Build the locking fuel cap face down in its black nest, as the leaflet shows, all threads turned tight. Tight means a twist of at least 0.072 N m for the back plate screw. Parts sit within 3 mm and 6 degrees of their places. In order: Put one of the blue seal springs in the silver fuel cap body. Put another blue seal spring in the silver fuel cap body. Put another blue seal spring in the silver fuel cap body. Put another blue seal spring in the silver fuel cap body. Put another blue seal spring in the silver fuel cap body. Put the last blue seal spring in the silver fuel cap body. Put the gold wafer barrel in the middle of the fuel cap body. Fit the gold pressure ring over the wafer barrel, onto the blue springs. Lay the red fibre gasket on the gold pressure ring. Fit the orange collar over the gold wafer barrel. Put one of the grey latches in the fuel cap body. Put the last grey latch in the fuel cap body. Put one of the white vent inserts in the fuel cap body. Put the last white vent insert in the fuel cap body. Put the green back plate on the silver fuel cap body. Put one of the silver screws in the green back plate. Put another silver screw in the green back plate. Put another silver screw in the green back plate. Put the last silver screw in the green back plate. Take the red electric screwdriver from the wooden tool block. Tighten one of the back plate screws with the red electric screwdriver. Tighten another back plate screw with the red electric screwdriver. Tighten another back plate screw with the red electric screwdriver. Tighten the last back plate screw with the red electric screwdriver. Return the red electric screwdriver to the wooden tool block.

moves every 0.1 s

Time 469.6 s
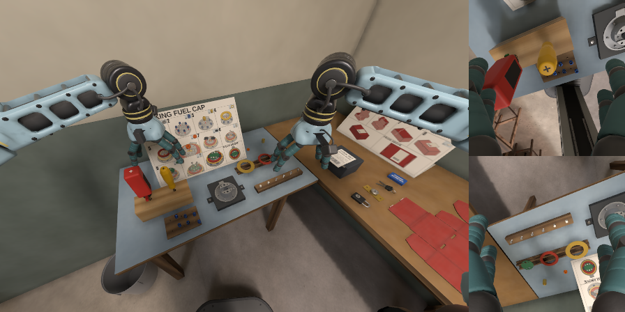C544 R548576326500600500400500492112t519434631i519566631m481566631r481434631e611533284 L447581335500600500600500508112t519566631i519434631m481434631r481566631e398538277 E496544

R500499499 L500499499
L500495499
L500489499
L500480499
L500474498
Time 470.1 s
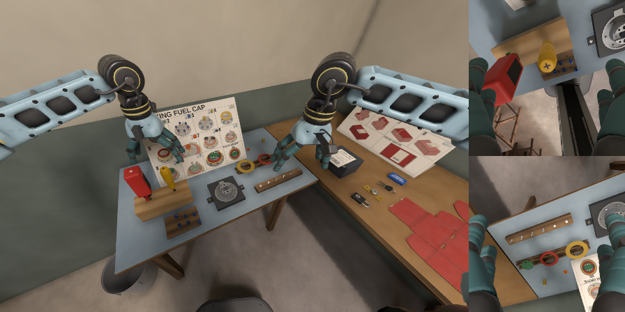C544 R548575326500600500400500492112t519434631i519566631m481566631r481434631e611533284 L447577335500600500600500508112t519566631i519434631m481434631r481566631e399537277 E496544

L500475498
L500483498
L500491499
R500500499
hold
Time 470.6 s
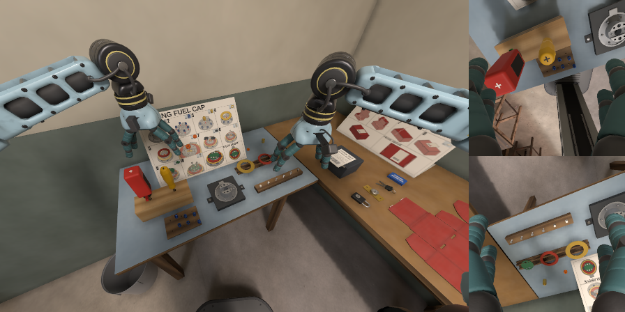C544 R548576326500600500400500492112t519434631i519566631m481566631r481434631e611533284 L447572335500600500600500508112t519566631i519434631m481434631r481566631e400534277 E496544

hold
hold
hold
L500499498
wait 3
R500497499 L500497498
R500490499e499491501 L500490498e501491500
R500481499e499483501 L500481498e501482501
R500472498e499474501 L500472499e501473501
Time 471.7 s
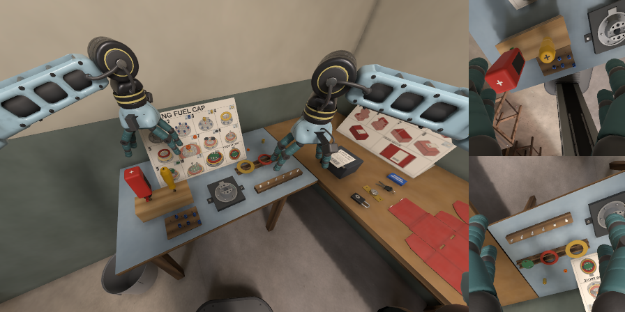C544 R549575326500600500400500492112t519434631i519566631m481566631r481434631e611533284 L447571335500600500600500508112t519566631i519434631m481434631r481566631e400534277 E496544

R500465498e499469501 L500466499e502469501
R500466498e499469501 L500466499e502469501
R500468499e499470501 L500468499e501470501
R500471499e499470501 L500471499e501471501
R500475499e500472501 L500475499e500473501
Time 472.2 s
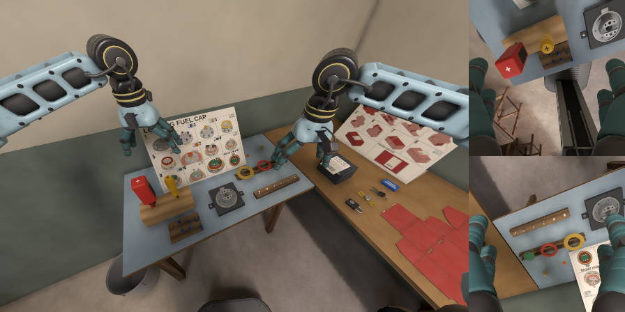C544 R549574326500600500400500492112t519434631i519566631m481566631r481434631e611533284 L447570335500600500600500508112t519566631i519434631m481434631r481566631e400534277 E496544

Re500480501 Le500480500
hold
hold
hold
hold
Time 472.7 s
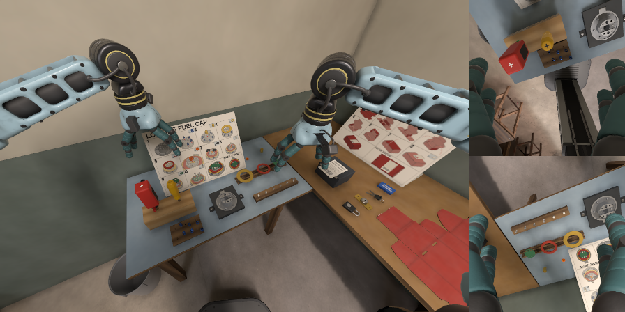C544 R549576326500600500400500492112t519434631i519566631m481566631r481434631e611533284 L447572335500600500600500508112t519566631i519434631m481434631r481566631e400534277 E496544

B501498503
B506491512
R500499499 B513481526
B520471541
B527463554
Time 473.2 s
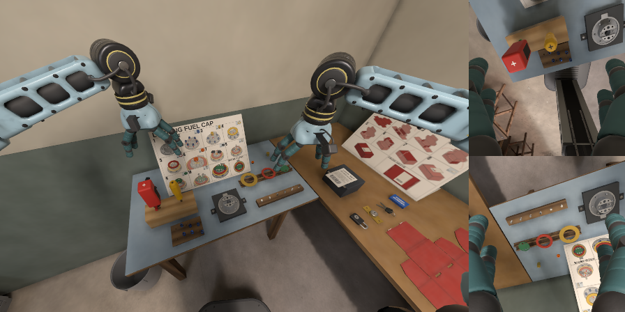C544 R549575327500600500400500492112t519434631i519566631m481566631r481434631e612533282 L448572336500600500600500508112t519566631i519434631m481434631r481566631e400534279 E496544

B533456564
B537451571
B539449576
B542447585
B535448576
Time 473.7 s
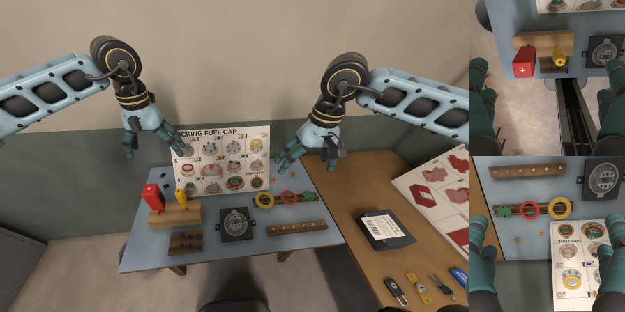C545 R552575323500600500400500492112t519434631i519566631m481566631r481434631e616534273 L450571332500600500600500507112t519566631i519434631m481434631r481566631e402533275 E496544

B530453565
B526461555
B523471545
L487506507 B517481531
B509491516
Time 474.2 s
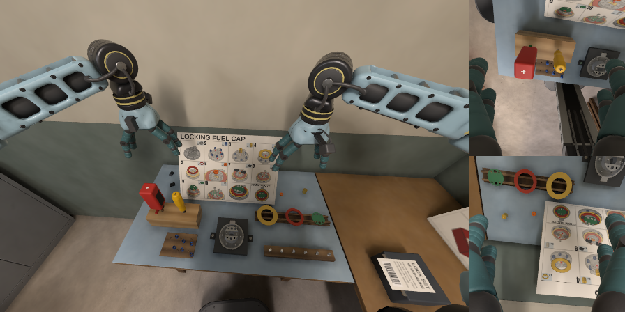C545 R548576325501600499400500492112t519434631i519566631m481566631r481434631e611532280 L447573334500600499600500508112t519566631i519434631m481434631r481566631e400534274 E496544

hold
hold
hold
hold
hold
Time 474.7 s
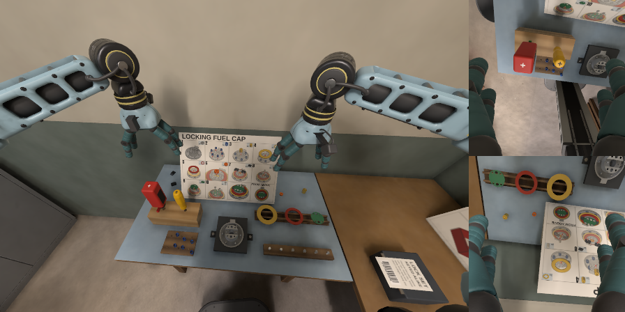C544 R549576327500600500400500492112t519434631i519566631m481566631r481434631e611533284 L447572335500600500600500508112t519566631i519434631m481434631r481566631e400534277 E496544

hold
hold
hold
hold
hold
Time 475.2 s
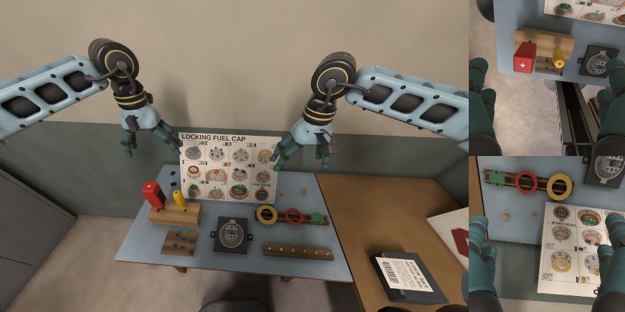C544 R548575326500600500400500492112t519434631i519566631m481566631r481434631e611533284 L447572335500600500600500508112t519566631i519434631m481434631r481566631e400534277 E496544

hold
hold
hold
hold
E503512
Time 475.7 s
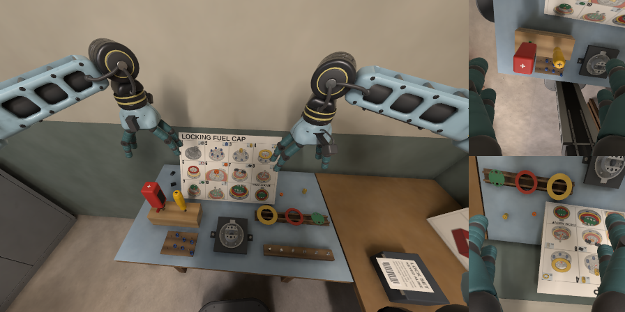C544 R548575326500600500400500492112t519434631i519566631m481566631r481434631e611533284 L447572335500600500600500508112t519566631i519434631m481434631r481566631e400534277 E496544

E509534
E514557
E516564
E512549
hold
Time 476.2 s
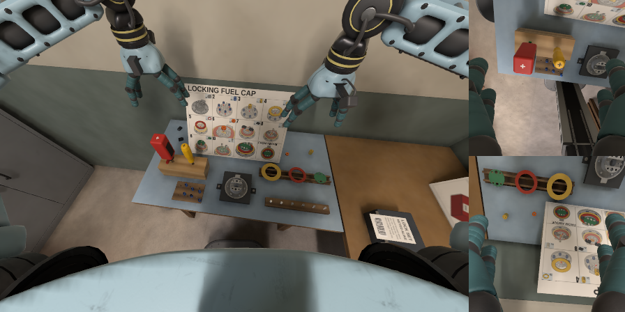C559 R555571328500600500400500499112t519434631i519566631m481566631r481434631e614528281 L454567343500600500600500501112t519566631i519434631m481434631r481566631e403529288 E500559

hold
hold
hold
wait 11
L503499490500502500500t500495500i500505500m500505500r500495500
L508499481500504500500t500488500i500512500m500512500r500488500
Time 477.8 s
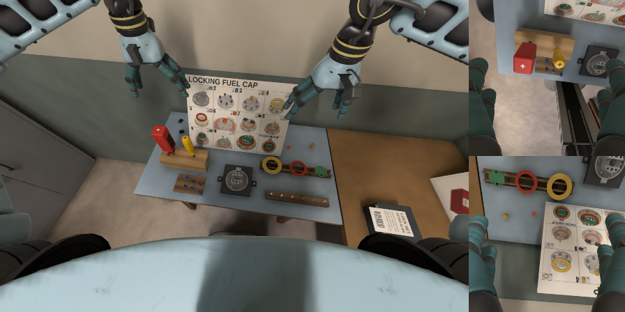C560 R555570328500600500400500500112t519434631i519566631m481566631r481434631e615528281 L455567343500600500600500500112t519565631i519435631m481435631r481565631e403529289 E500560

L512498469500507500500t500488500i500512500m500512500r500488500
L515498462500509500500t500489500i500511500m500511500r500489500
L518500456500511500500t500489500i500511500m500511500r500489500
L520504452500512500500t500489496i500511498m500511498r500489498
L521512449499513500500t500489491i500511494m500511494r500489494
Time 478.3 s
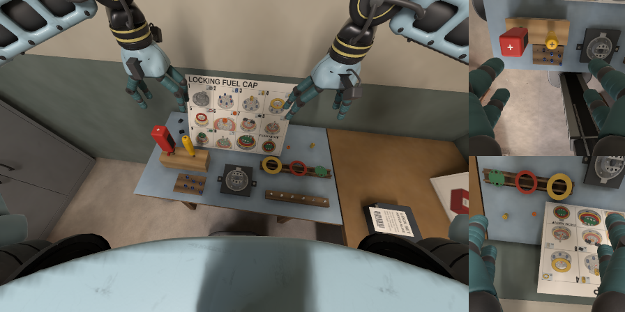C560 R555570328500600500400500500112t519434631i519566631m481566631r481434631e615528281 L461567330500600501599500488078t519546631i519452631m481452631r481548631e400529287 E500560

L521521449499514500500t500485484i500512487m500512487r500488487
L519531455499514500500t500485484i500516483m500516483r500484483
L515540463499514500500t500488487i500514485m500514485r500486485e495513499
L512547473499513499500t500491492i500511489m500511489r500489489e496515500
L509552480499513499500t500492496i500509493m500509493r500491493e497518501
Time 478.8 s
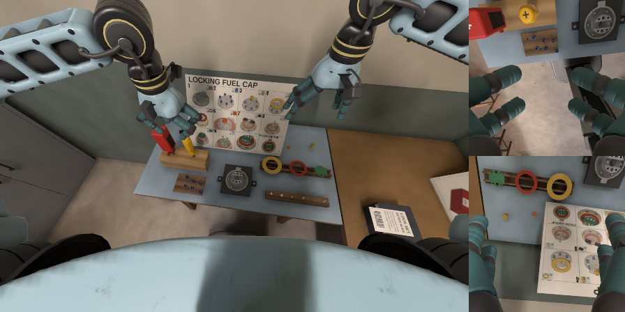C560 R555570328500600500400500500112t519434631i519566631m481566631r481434631e615528281 L468578314499600500596501471039t519527611i519472613m481472613r481528613e398533286 E500560

L507554484499513499500t500490498i500508496m500508496r500492496e498520502
L506556487500513499500t500491499i500509497m500509497r500491497e500522503
L505556488500513499500i500508499m500508499r500491499e501521503
L505556488500513499500r500494499e500523503
L505556488500513500500t500499499i500502499m500502499r500498499e502523505
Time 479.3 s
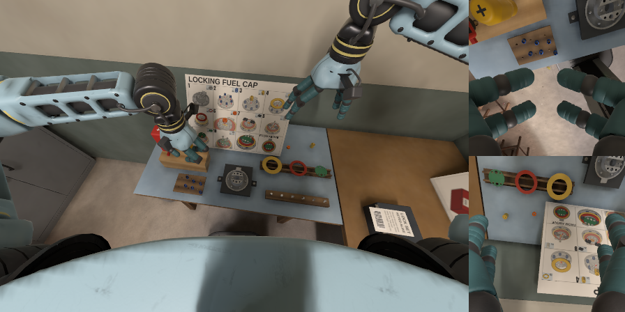C560 R555570328500600500400500500112t519434631i519566631m481566631r481434631e615528281 L470600310500600500589500455017t519516609i519483609m481483609r481517609e398540287 E500560

Re499499501 L505556488501513500500t500497498i500504497m500504497r500496497e504524505
L505559488501514500500t500500501i500501500m500501500r500499500e506526505
L505561488501514499500t500500501e508526505
L505561488500514499500
L504559488500514499500t500501500
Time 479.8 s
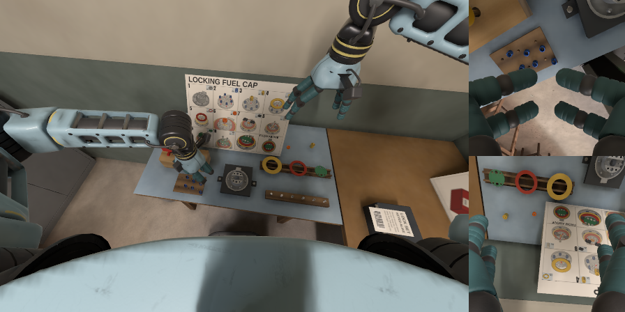C560 R555570328500600500400500500112t519434631i519566631m481566631r481434631e615528281 L472623306499600500580500440014t519515609i519484609m481484609r481515609e400550289 E500560

L504555489501513499500
L504551490501512499500
L504546491501511500500
L503540492501509500500
L502531494
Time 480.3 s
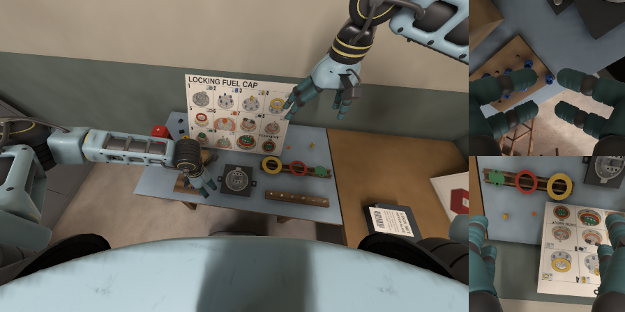C560 R555570328500600500400500500112t519434631i519566631m481566631r481434631e615528281 L474642302499600500569500428015t519516609i519484609m481484609r481516609e404559291 E500560

L501522496
L500512498
L500506498500501499500
hold
hold
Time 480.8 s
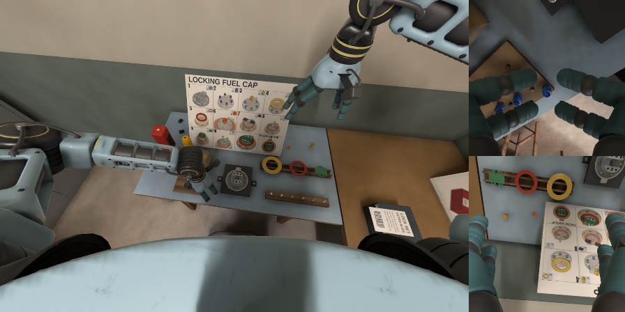C560 R555570328500600500400500500112t519434631i519566631m481566631r481434631e615528281 L474648301500600500567500426015t519516609i519484609m481484609r481516609e405562291 E500560

hold
hold
L500502499
L500504499
L500508499
L500510499
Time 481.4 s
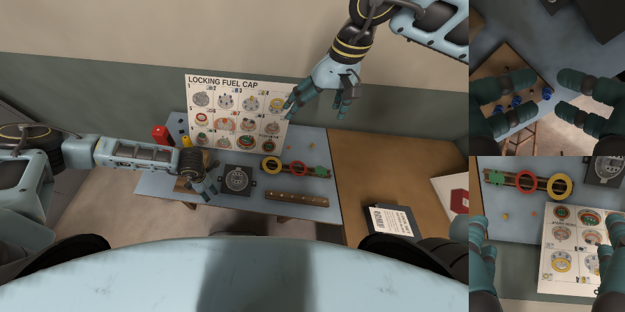C560 R555570328500600500400500500112t519434631i519566631m481566631r481434631e615528281 L474650301500600500567500426015t519516609i519484609m481484609r481516609e406562291 E500560

L500510499
L500509499
hold
L499504499
hold
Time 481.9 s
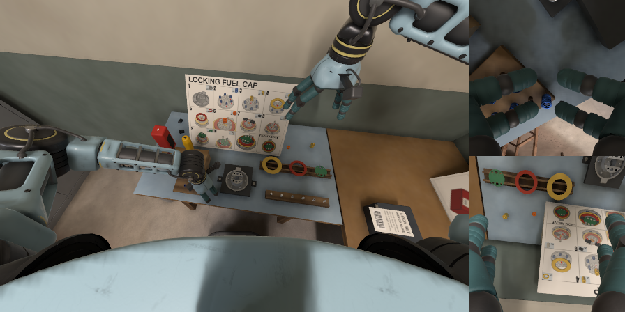C560 R555570328500600500400500500112t519434631i519566631m481566631r481434631e615528281 L474652301500600500567500426015t519516609i519484609m481484609r481516609e406564291 E500560

hold
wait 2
Lt500495500i500505500m500505500r500495500
L500499500
Lt500495500i500505500m500505500r500495500
Lt500495500i500505500m500505500r500495500
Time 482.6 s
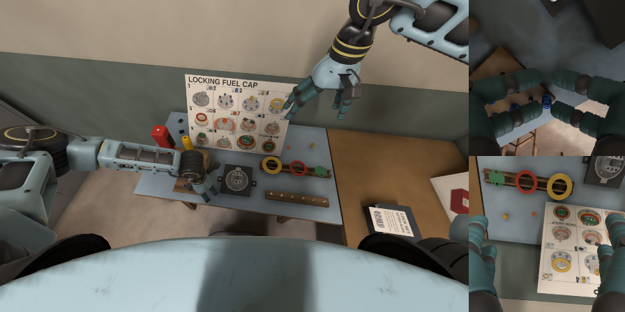C560 R555570328500600500400500500112t519434631i519566631m481566631r481434631e615528281 L474653302500600500567500426006t519511609i519489609m481489609r481511609e406564291 E500560

Lt500495500i500505500m500505500r500495500
Lt500495500i500505500m500501500r500499500
Lt500496500i500505500m500499500r500501500
Lt500500499i500501499m500502499r500498499
Lt500499499i500502498m500504499r500496499
Lm500504499r500496499
Lt500498499
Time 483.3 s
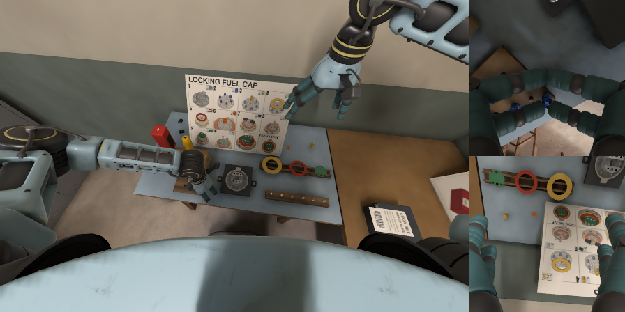C560 R555570328500600500400500500112t519434631i519566631m481566631r481434631e615528281 L474652302500600500567500426000t519506609i519493609m481491609r481509609e406564291 E500560

Lm500504498
L500499499
L500496499
L503488500
L509476504501498500500
L520467509501497500500
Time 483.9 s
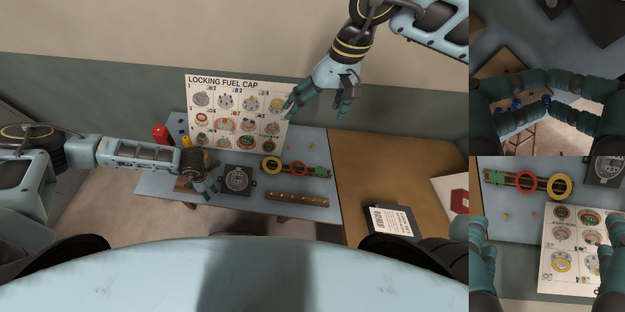C560 R555570328500600500400500500112t519434631i519566631m481566631r481434631e615528281 L476648302500600500568500426000t519506609i519493609m481492609r481509610e406563291 E500560

L534461515500495500500
L546464521500494500500e537489525
L555471526500493500500
L560480528500493500500
L563487529500493500500
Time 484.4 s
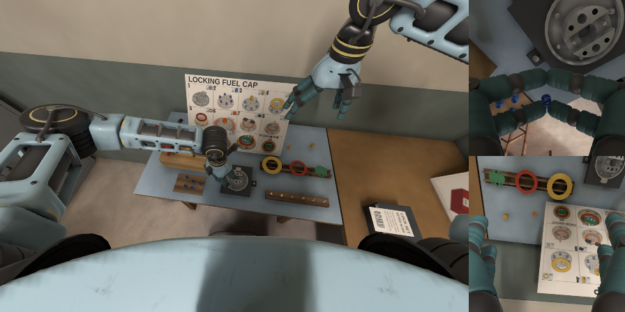C560 R555570328500600500400500500112t519434631i519566631m481566631r481434631e614528281 L494637311499600500573500432000t519506609i519493609m481492609r481509610e419560300 E500560

L564493529500493500500
L562500528501493500500
L552511523501494499500
L535524515
L518530508t500499499
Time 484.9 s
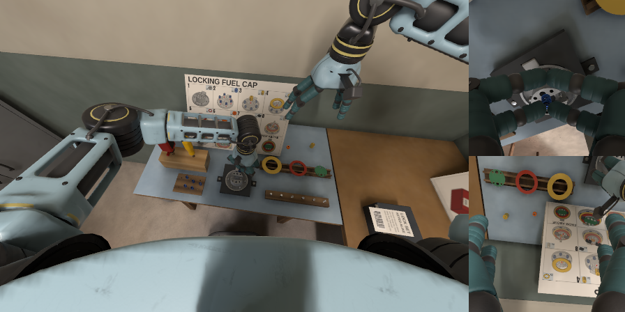C560 R555570328500600500400500500112t519434631i519566631m481566631r481434631e614528281 L514640321499600499578500438000t519506609i519493609m481492609r481509610e441563304 E500560

L506531503
L500524501
L499515500
hold
hold
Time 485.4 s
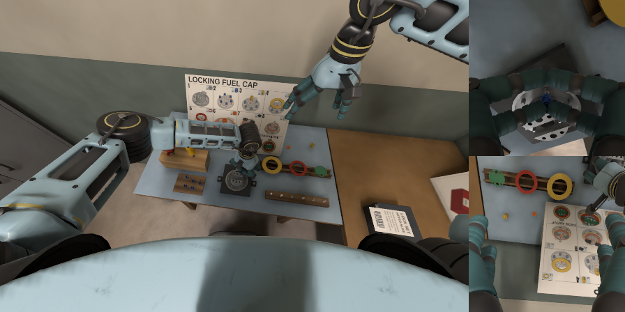C560 R555570328500600500400500500112t519434631i519566631m481566631r481434631e614528281 L515647321500600500579500438000t519506609i519493609m481492609r481509610e445567303 E500560

hold
Lt500500499
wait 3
L498500499t500499500
hold
hold
Lt500498499i500502499
hold
hold
L500500499500500499500
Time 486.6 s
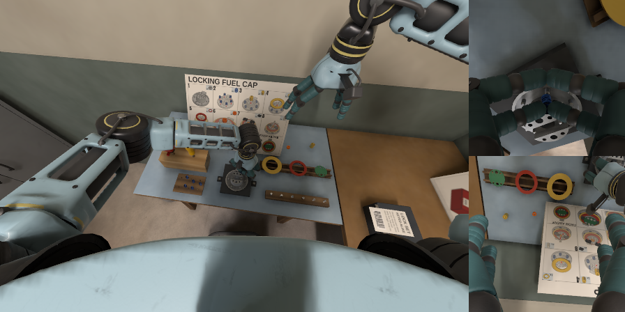C560 R555570328500600500400500500112t519434631i519566631m481566631r481434631e614528281 L515647321500600500579500438000t519506608i519493609m481492609r481509610e445567303 E500560

L500501500500499497500
L500502500500499496500t500499499
L499503500500500495500
L499504499500500495500
L499504499500500495500i500501499
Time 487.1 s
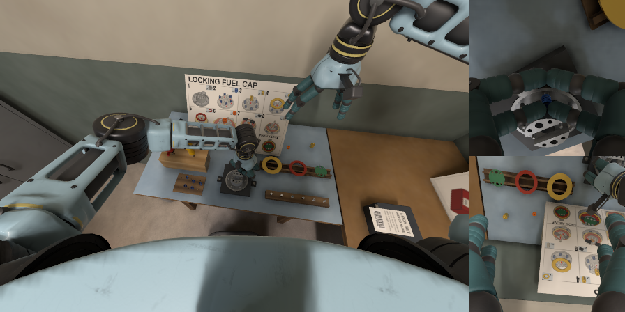C560 R555570328500600500400500500112t519434631i519566631m481566631r481434631e614528281 L515649322505600500579496439000t519506608i519493609m481492609r481509610e443568302 E500560

hold
hold
hold
hold
L499501499
L499502499t500502500i500499499m500500499r500499498
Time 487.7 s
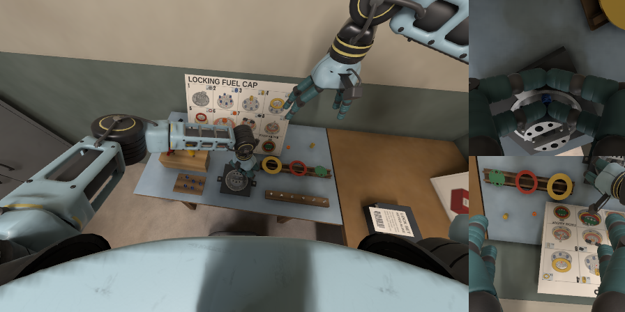C560 R555570328500600500400500500112t519434631i519566631m481566631r481434631e614528281 L515649322507600500579494439000t519506608i519493609m481492609r481509610e441569302 E500560

Lt500507501i500494500m500496500r500503499
L499500499t500509501i500492500m500493500r500506499
L499492499i500493501m500493500r500507500
L498483498500502500500
L492475496500509500500
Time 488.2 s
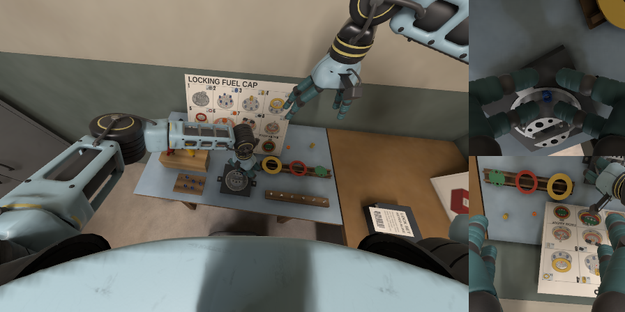C560 R555570328500600500400500500112t519434631i519566631m481566631r481434631e614528281 L515647321507600500578494438014t519515609i519485609m481485609r481515609e441568302 E500560

L484472492500520501500
L471474487500534502500
L459479482500546502500
L450486478500554503500
L446492476501558503500
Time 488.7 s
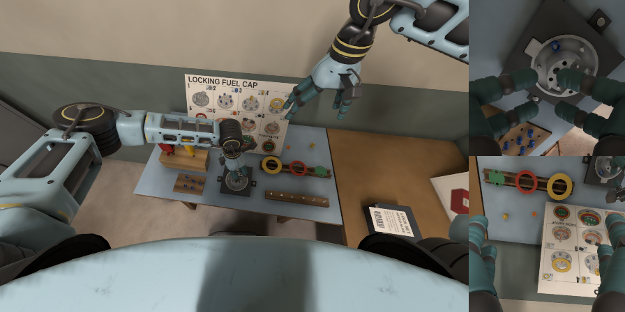C560 R555570328500600500400500500112t519434631i519566631m481566631r481434631e614528281 L503639316505600498539497408014t519515609i519485609m481484609r481516609e430561303 E500560

L444499475501558503500
L444506475501558503500
L444514476501557502500
L446520477501555502500
L452522480502550502500
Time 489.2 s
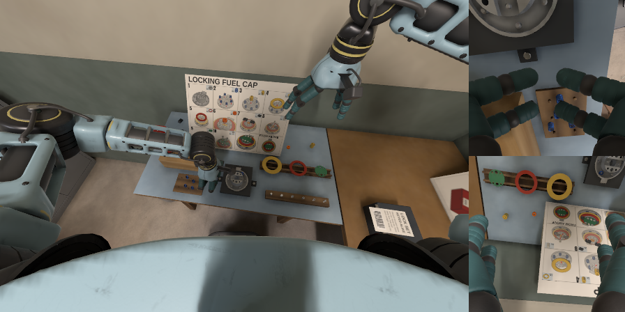C560 R555570328500600500400500500112t519434631i519566631m481566631r481434631e615528281 L482643308501600499466500406014t519515609i519485609m481484609r481516609e414557297 E500560

L461521483501542501500
L474518488501528501500
L486515493
L494510496
L498506498
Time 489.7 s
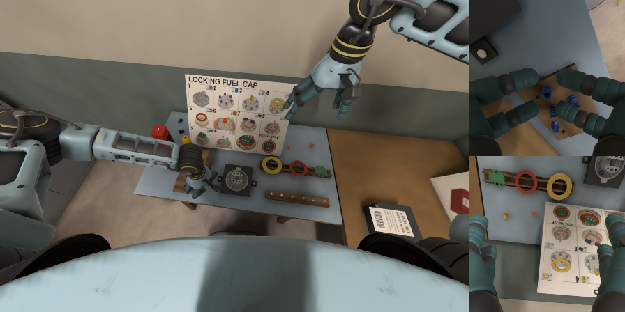C560 R555570328500600500400500500112t519434631i519566631m481566631r481434631e615528281 L474649304500600500439500421014t519515609i519485609m481484609r481516609e407557294 E500560

hold
hold
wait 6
L501503500
L501506500500501500500
L500509499
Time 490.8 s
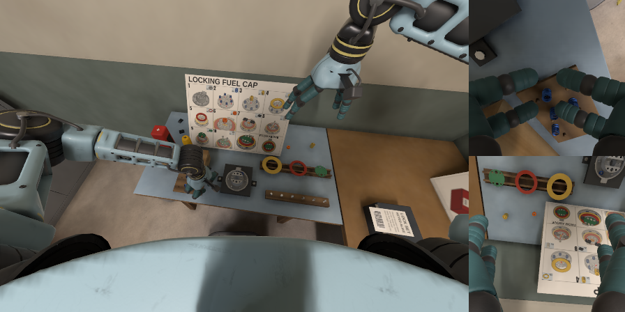C560 R555570328500600500400500500112t519434631i519566631m481566631r481434631e615528281 L474650304500600500439500421014t519515609i519485609m481484609r481516609e408558294 E500560

L500509499
hold
hold
hold
hold
Lt500495500i500505500m500505500r500495500
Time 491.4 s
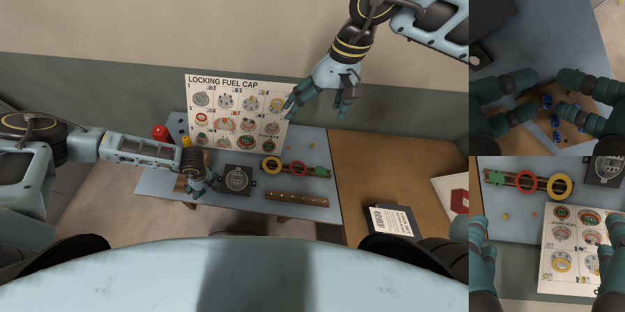C560 R555570328500600500400500500112t519434631i519566631m481566631r481434631e615528281 L474652304500600500438500421014t519515609i519485609m481484609r481516609e409559294 E500560

L500500499
Lt500495500i500505500m500505500r500495500
Lt500495500i500505500m500505500r500495500
Lt500495500i500505500m500505500r500495500
Lt500495500i500505500m500503500r500497500
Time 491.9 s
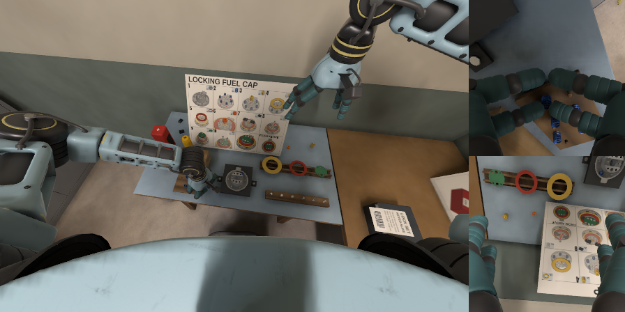C560 R555570328500600500400500500112t519434631i519566631m481566631r481434631e615528281 L474652304500600500438500421000t519508609i519492609m481490609r481510609e409559294 E500560

Lt500500499i500501499m500501499r500499499
Lt500499498i500502498m500503498r500497498
Lt500500498i500501498m500502498r500498498
Li500502498m500503498r500497498
L499500499i500501499m500502499r500498499
L499497499
L501492499500499500500
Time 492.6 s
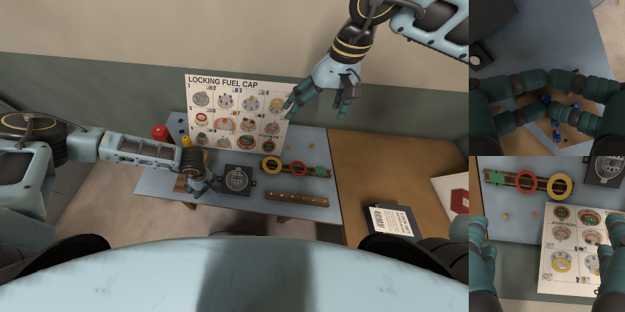C560 R555570328500600500400500500112t519434631i519566631m481566631r481434631e615528281 L474652304500600500438500421000t519507608i519493608m481491609r481509609e409559294 E500560

L510483500500495500500e505492505
L522475502500491500500e513491510
L536467503500486500500e522491515
L547463504500483500500e531493518
L556466505500481499500e542496520
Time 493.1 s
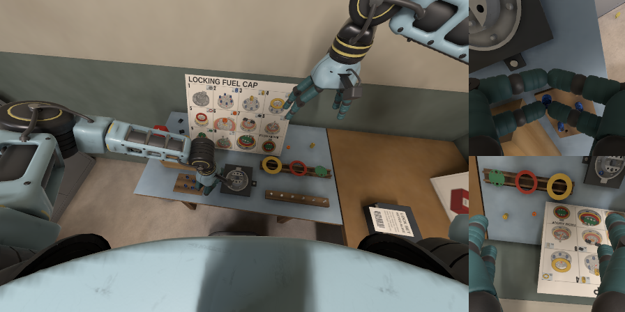C560 R555570328500600500400500500112t519434631i519566631m481566631r481434631e615528281 L485642306500600500450500413000t519507608i519493608m481491609r481508609e414556298 E500560

L563473505500480499500t500499500
L567482505500479499500
L569489505500479500500
L569496505500479500500
L564504505500480499500
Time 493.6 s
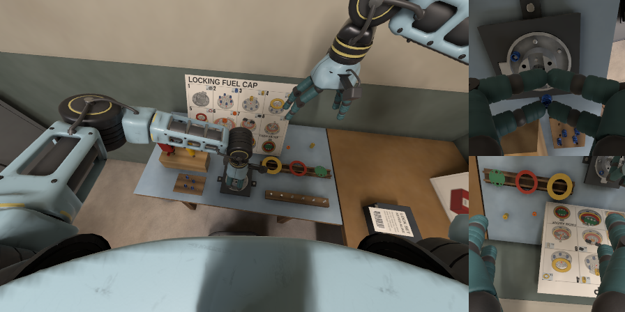C560 R555570328500600500400500500112t519434631i519566631m481566631r481434631e614528281 L510636308499600499476499403000t519507608i519493608m481491609r481508609e435558304 E500560

L548517503501485499500
L529528501
L513532500
L504529500
L500520500
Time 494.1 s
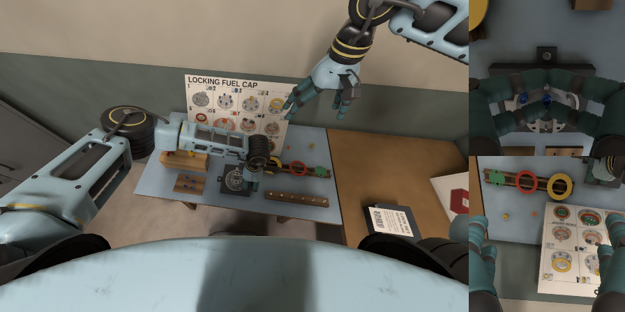C560 R555570328500600500400500500112t519434631i519566631m481566631r481434631e614528281 L520646309499600500486500401000t519507608i519493608m481491609r481508609e448564304 E500560

hold
hold
hold
hold
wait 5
L499501498
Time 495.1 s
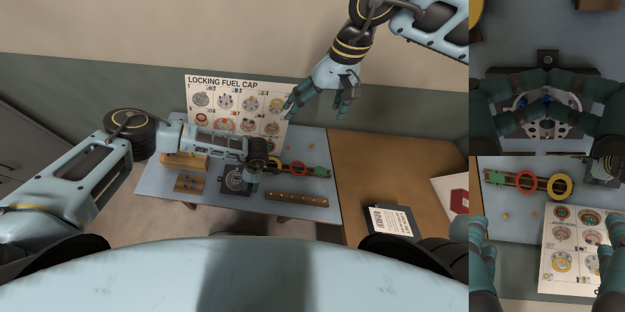C560 R555571328500600500400500500112t519434631i519566631m481566631r481434631e614528281 L520648309500600500486500401000t519507608i519493608m481491609r481508609e449566303 E500560

L499502498
L500503498
L500503499
L500504499
L499504499
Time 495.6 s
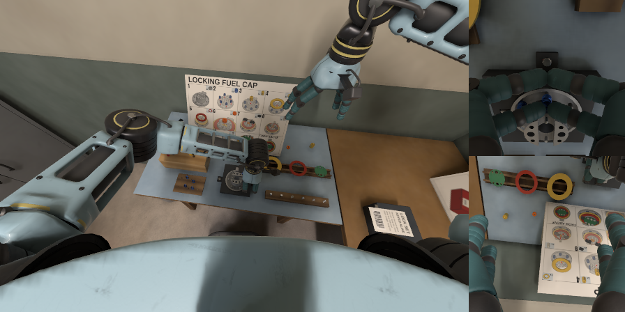C560 R555571328500600500400500500112t519434631i519566631m481566631r481434631e614528281 L520649309500600500486500401000t519507608i519493608m481491609r481508609e449566303 E500560

hold
hold
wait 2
L499501499t500500499m500501499r500499499
L499502499t500504500i500497500m500498499r500502499
Lt500507501i500493501m500494500r500506500
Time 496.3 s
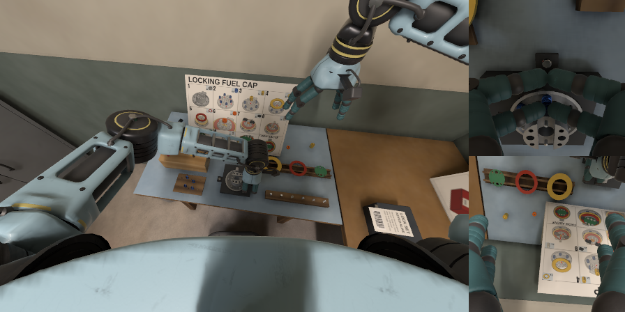C560 R555571328500600500400500500112t519434631i519566631m481566631r481434631e614528281 L520650309500600500486500401000t519509608i519492608m481491608r481509608e449567303 E500560

L499500499t500508501i500492501m500493501r500507501
L499492499
L499484499500498500500i500496500m500497500
L497477501500488500500m500499500
L495476503500476500500
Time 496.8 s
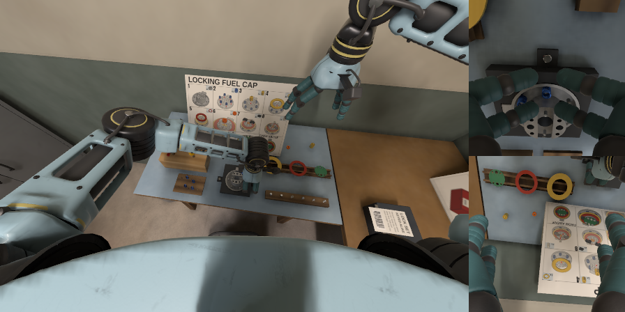C560 R555571328500600500400500500112t519434631i519566631m481566631r481434631e614528281 L520646309500600500491500400015t519515609i519485609m481485609r481515609e448565303 E500560

L489479505500460500500
L483485507500447500500
L477490507500439500500
L473494507500435500500
L470497506500433500500
